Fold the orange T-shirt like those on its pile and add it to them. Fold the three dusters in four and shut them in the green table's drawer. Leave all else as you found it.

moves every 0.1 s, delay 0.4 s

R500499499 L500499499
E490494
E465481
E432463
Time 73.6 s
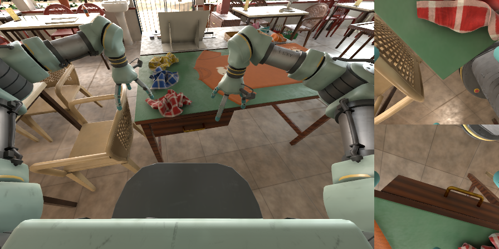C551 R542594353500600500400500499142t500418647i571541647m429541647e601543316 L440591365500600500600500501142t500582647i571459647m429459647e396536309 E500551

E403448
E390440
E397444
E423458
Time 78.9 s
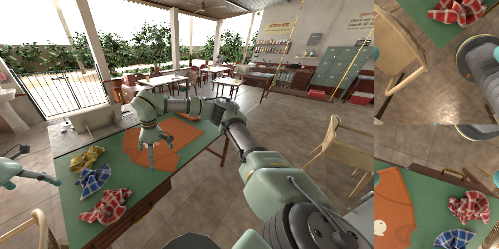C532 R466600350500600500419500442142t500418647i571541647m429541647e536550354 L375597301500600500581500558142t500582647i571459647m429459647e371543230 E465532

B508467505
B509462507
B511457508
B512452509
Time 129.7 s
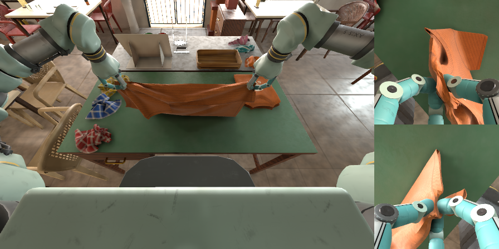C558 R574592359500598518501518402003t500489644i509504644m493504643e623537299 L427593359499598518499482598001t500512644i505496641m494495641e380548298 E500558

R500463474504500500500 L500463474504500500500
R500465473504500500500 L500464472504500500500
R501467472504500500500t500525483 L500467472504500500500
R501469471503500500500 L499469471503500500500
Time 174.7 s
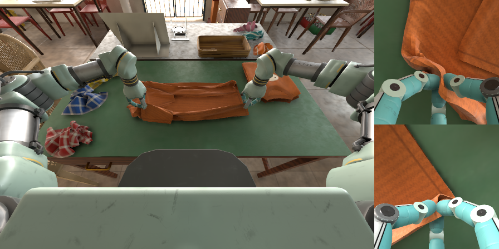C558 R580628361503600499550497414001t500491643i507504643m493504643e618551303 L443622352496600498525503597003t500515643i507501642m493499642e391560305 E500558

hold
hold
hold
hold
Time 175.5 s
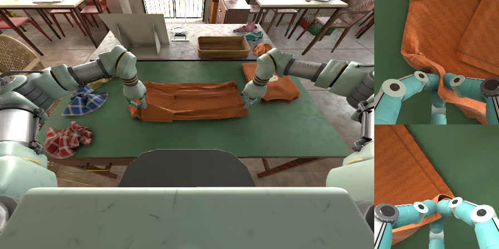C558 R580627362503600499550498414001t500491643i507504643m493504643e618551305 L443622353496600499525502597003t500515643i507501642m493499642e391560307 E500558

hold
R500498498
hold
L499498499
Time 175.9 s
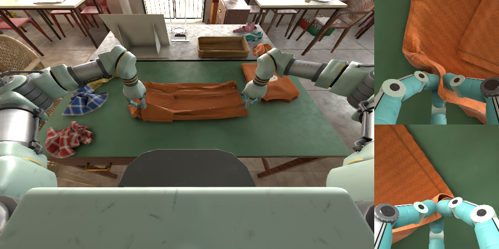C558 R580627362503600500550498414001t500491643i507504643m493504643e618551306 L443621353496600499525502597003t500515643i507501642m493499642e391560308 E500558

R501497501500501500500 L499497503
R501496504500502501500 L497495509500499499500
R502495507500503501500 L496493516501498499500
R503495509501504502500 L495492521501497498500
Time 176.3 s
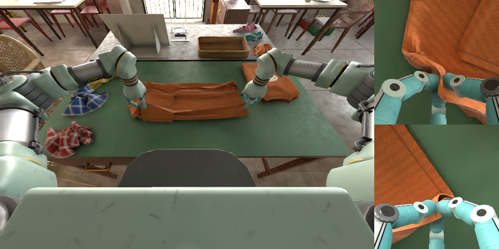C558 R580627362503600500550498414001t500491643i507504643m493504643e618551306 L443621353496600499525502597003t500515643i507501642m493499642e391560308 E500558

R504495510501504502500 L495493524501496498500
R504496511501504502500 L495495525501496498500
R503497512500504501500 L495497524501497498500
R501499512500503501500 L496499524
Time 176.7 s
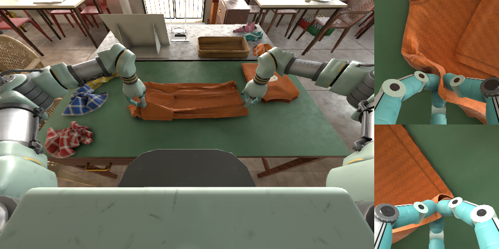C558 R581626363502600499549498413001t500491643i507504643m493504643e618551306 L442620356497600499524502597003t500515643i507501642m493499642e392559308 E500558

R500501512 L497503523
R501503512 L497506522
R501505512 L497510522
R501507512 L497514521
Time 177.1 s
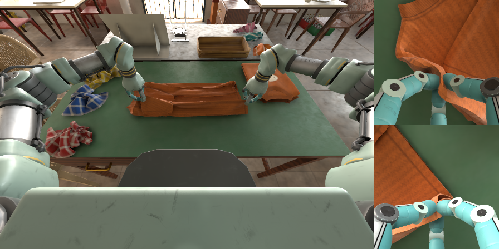C558 R582626367500600500545500411001t500491643i507504643m493504643e616551307 L441619364499600500520500598003t500515643i507501642m493499642e395558311 E500558

R500509512 L498518520
R500511512 L498520519
R500510511 L499519516
R500509508 L498516512
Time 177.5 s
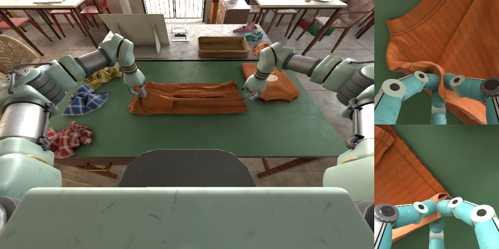C558 R582627371500600500544500410001t500491643i507504643m493504643e613552309 L440621372500600500520500598003t500515643i507501642m493499642e399559314 E500558

L499510506
R500502501 L499504502
L500500500
hold
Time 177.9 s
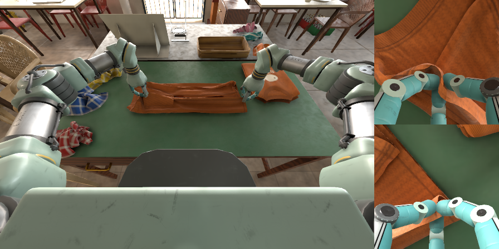C558 R582630376500600500544500410001t500491643i507504643m493504643e610554312 L439627379500600500520500598003t500515643i507501642m493499642e405562316 E500558

hold
hold
hold
R499499497499500500500 L500500497499499500500
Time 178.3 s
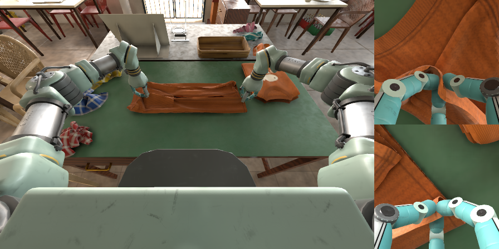C558 R582632377500600500544500410001t500491643i507504643m493504643e608555313 L439630380500600500520500598003t500515643i507501642m493499642e407563317 E500558

R499501495497500500500 L499501496498499500500
R500503493494500500500 L499504494496500500500
R500505491492500500500 L498506493495500500500
R500506489490500500500 L499507491495500500500
R500506489490500500500 L498507491494500500500
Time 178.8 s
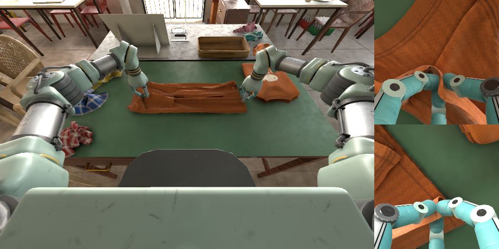C558 R582632377500600499544499410001t500491643i507504643m493504643e608555313 L439630380500600500519500598003t500515643i507501642m493499642e407563317 E500558

R499505490491500500500 L499506491495500500500
R499504491493500500500 L499505493496500500500
hold
hold
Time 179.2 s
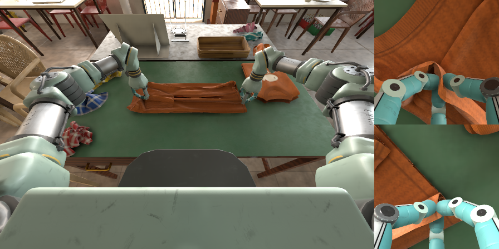C558 R582634374500600490544491410001t500491643i507504643m493504643e606556315 L438633378500600494519506598003t500515643i507501642m493499642e408564318 E500558

hold
hold
hold
hold
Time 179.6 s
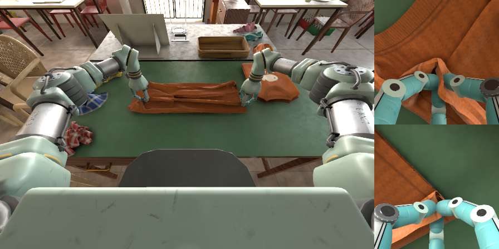C558 R582636372500599483544485411001t500491643i507504643m493504643e603557316 L438634377500600490519510598003t500515643i507501642m493499642e409565318 E500558

L499499498
R500499498 L499499497
hold
hold
R500498498
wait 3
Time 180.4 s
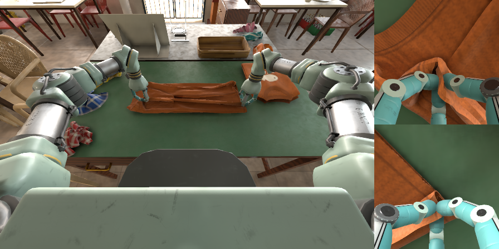C558 R582636372500598483544484411001t500491643i507504643m493504643e602557316 L438635376500599490519510598003t500515643i507501642m493499642e409565318 E500558

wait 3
Rt500518489i476486481m524486481 Lm529514476
Rt500515491i480488484m520488485
Rt500513493i482490487m518490487 L500498499t500483491i475509482m524511483
Rt500505498i492495495m509495495 Lt500489494i481506489m518507489
Rt500493502i505503502m495503502 Lt500490495i484505491m515506491
R499499499t500490503i510506503m490506503 L500499499t500495498i494499497m506500497
Rt500489503i511507503m489507504 Lt500502502i506492503m494493503
Rt500491503m492505503 Lt500504503i510489504m489491504
Rt500497501i503502501m497502501 Lt500505503i511490504m488491504
Rt500501500 Li508494502m492495502
Rm501500500 Lt500501500i503498500
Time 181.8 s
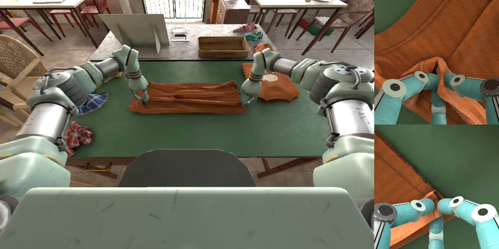C558 R582636372500598483544484411014t500483645i513507645m487507645e602557316 L438634376500599490519510598004t500516644i507500643m493498643e409565318 E500558

Lm499500500
Rt500498500i502501500m498501500 Lt500502500i502499500m498499500
R500498499 L500499499
hold
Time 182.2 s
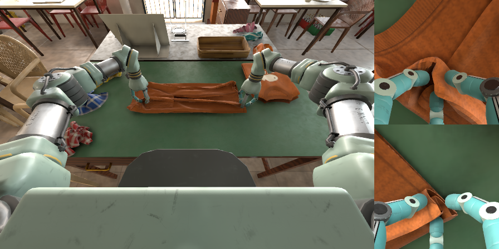C558 R582636372500598483544484411026t500479647i518510647m482510647e602557316 L438635376500599490519510598024t500520647i517490647m483490647e409565318 E500558

hold
Rt500497500i503502500m497502500 Lt500503500i503499500m498499500
L500498499m498499500
Ri502501500m498501500 Li502499500
hold
R500499499t500497500i502501500m497501500 Lt500503500i503498500m497498500
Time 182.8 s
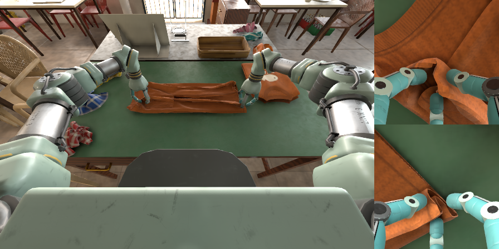C558 R582636372500598483544484411029t500478647i520511647m480511647e602557317 L438635377500599490519510598029t500522647i520488647m480489647e410565318 E500558

R500499500 L499499500
R500499501t500495500i505503500m496503500 L499499501t500505500i505497500m495497500
R501498502m497502500 L499498502i503498500
R501498503t500495500i505503500m495503500 L498498503t500505500i504497500m495497500
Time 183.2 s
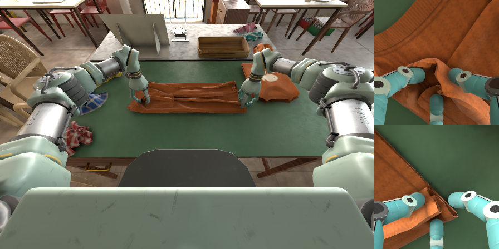C558 R582636372500598483544484411034t500475647i522513647m478513647e602557317 L438635377500599490519510598034t500525647i522488647m478488647e410565318 E500558

R502498504 L498498504i503498500
R502498505t500495500i504503500m495503500 L497498505t500506500i505497500m495497500
R502499506i503502500 L497498506m497498500
R501499507t500494500i505503500m496503500 L498498507t500505500i505497500m496498500
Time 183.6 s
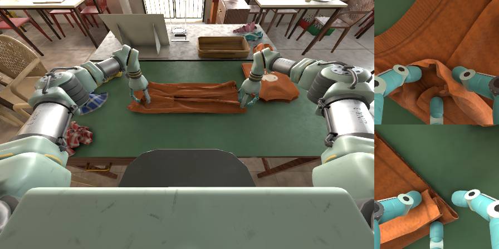C558 R583636373500598483544484411044t500470647i526515647m474515647e601557317 L438635377500599490519510598044t500530647i526485647m474485647e410565318 E500558

R501499507m497502500 L498498508m497498500
R501498509503500500500t500496500i504502500m496502500 L498498510502500500500t500504500i504498500m496498500
R501497512507500500500 L497497512506500500500i502499500
R501496515511500500500t500497500i503501500m497501500 L498496515511500500500t500503500i503499500m497498500
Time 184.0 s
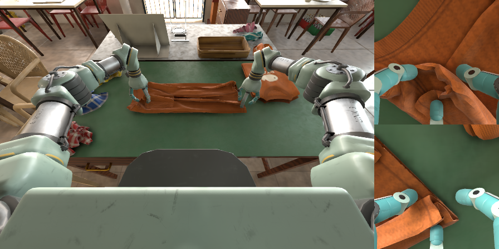C558 R583636375500598483544484411056t500464647i531518647m469518647e598558319 L437634380500599490519510598056t500537647i531482647m469482647e413564320 E500558

R501495518513500500500m498501500 L498495518513500500500m498499500
R501494520514500500500t500497500i502501500m498501500 L498494519515500500500t500503500i503499500m498499500
R500493520515500500500m498501500 L497493518515500500500i502499500
R500490517514500500500t500497500i502502500m497502500 L497490514513500500500t500503500i502498500m497499500
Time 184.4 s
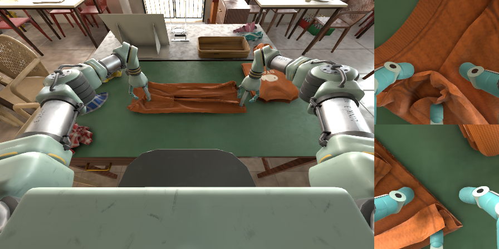C558 R584636379500599486544488411064t500460647i534520647m465520647e597558319 L436634384500600493519507598064t500540647i534480647m465480647e415564320 E500558

R500484512511500500500 L497485509510500500500m498499500
R499474509508500500500t500497500i503502500m497502500 L496476505507500500500t500503500i503498500m497498500
R499463507506500500500 L495465503505500500500i502499500
R497452505506500500500t500497500i503501500m498501500 L495455502504500500500t500503500i503499500m497498500
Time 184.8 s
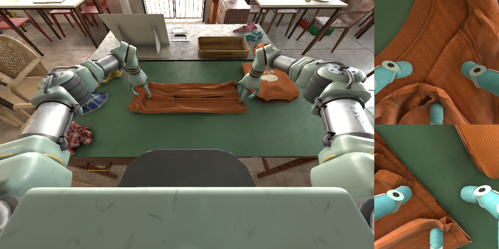C558 R584635386500600502544502410068t500457647i536521647m463521647e599558318 L436633391500600509519491598069t500543647i537479647m464479647e412565319 E500558

R496442503505500500500 L494446501503500500500i502499500
R496440501505500500500i502501500m498501500 L494445501503500500500i502499500m498499500
R497446500504500500500 L495450499
R498461499 L496464499502500500500
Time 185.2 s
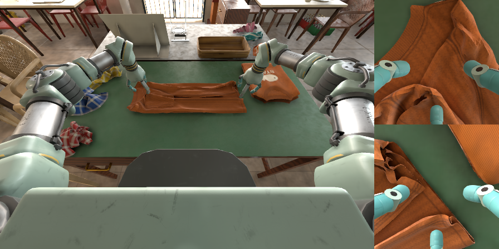C558 R584626390500599511544510411075t500454647i539523647m460523647e603555316 L434625393499599517519483597075t500546647i539477647m461477647e408562318 E500558

R499477499 L499479499
L499491499
hold
hold
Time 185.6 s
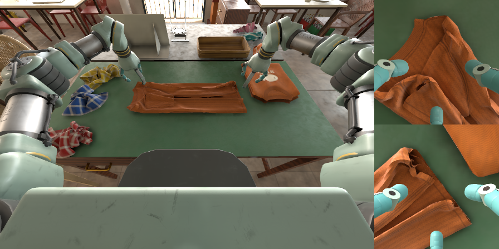C558 R583609391500599517544515411078t500453647i541523647m459524647e606545315 L433608394499598520519480596078t500547647i541477647m459476647e404553317 E500558

hold
L499502499501499499500t500499500i499501500m501501500
L497507500502498499500t500497500i497502500m503502500e502511501
L495514502503497499500t500492499i490506499m510506499e501519499
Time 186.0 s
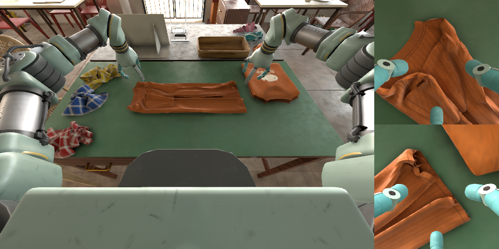C558 R583605391500599517544515411079t500453647i541524647m459524647e607542314 L432605394499598521519480596078t500547647i541476647m459476647e404550317 E500558

L494519504504496499500t500497500i497501500m503501500e501520499
L493522505505495498500t500494499i493504499m507504499
L493523506506494498500t500485496i483509495m517509495
L494522507506494498500t500496499i495503499m505503499
L495521507506495498500t500489498i487508497m513508497
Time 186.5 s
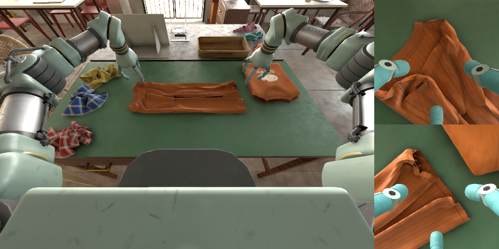C558 R583605391499599517544515411079t500453647i541524647m459524647e607542314 L432607395500597523518478596072t500544647i538478647m462478647e403552316 E500558

L495520507506495498500t500504503i506497503m494497503
L495518508506495498500t500500502i503498502m497498502
L495518508506494498500
L496517508506494498500t500497500i499500501m501500501
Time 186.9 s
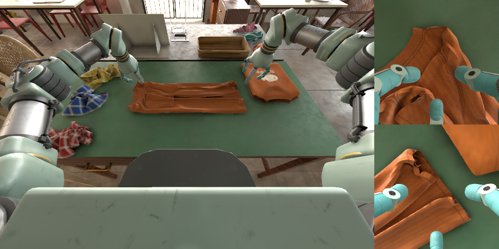C558 R583605391500599517544515411079t500453647i541524647m459524647e607542314 L430615397500596528511472595044t500532644i525485644m475485644e402559315 E500558

L497516508506495498500t500494498i492504498m508505498
L498515509506495499500t500497500i498501500m502501500
L498514510t500492498i491505497m509505497
L499513510t500501501i503499501m497499501
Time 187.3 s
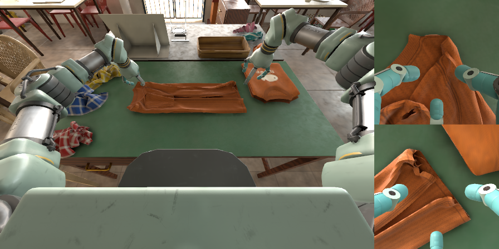C558 R583605391500599517544515411079t500453647i541524647m459524647e607542314 L428621400500594534505466594050t500534647i528484646m472484646e402564314 E500558

L498512511
L499511511
L499510512
L499509512m499499500
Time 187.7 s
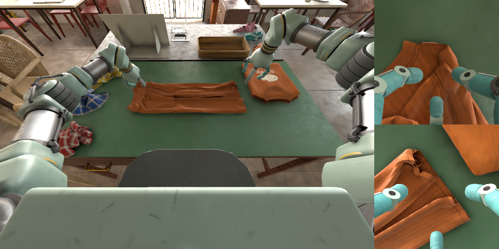C558 R583605391500599517544515411079t500453647i541524647m459524647e607542314 L427627404500592540499460592039t500528646i523486646m477486646e403569314 E500558

L499508512
L500508512
L500507512
L500506512
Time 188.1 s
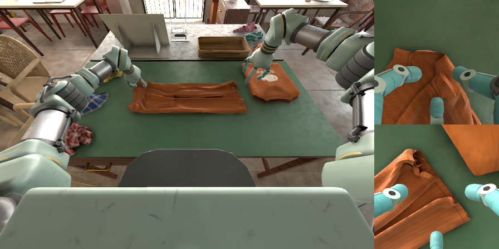C558 R583605391500599517544515411079t500453647i541524647m459524647e607542314 L426631408500592540499460592044t500530647i526485646m474485646e408571316 E500558

L499504512
L499501509
L500493506
L500485502
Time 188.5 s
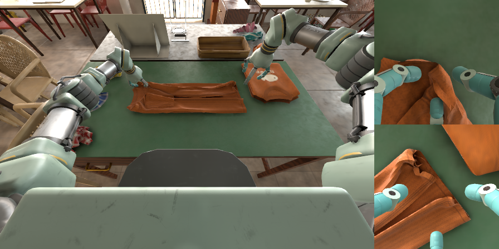C558 R583605391500599517544515411079t500453647i541524647m459524647e607542314 L426635413500592540499460592044t500530647i526485646m474485646e416571319 E500558

L501476498500500500500
L503470493498500500500
L505464486497500500500
L507459480497500499500
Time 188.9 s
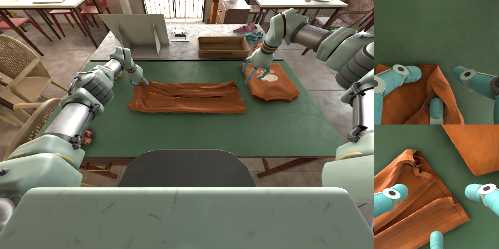C558 R583605391500599517544515411079t500453647i541524647m459524647e606542314 L426636417500592540499460592045t500530647i526485646m473484646e427569323 E500558

L510454473497500500500
L512452467496500500500
L513455468
L512463471497500500500
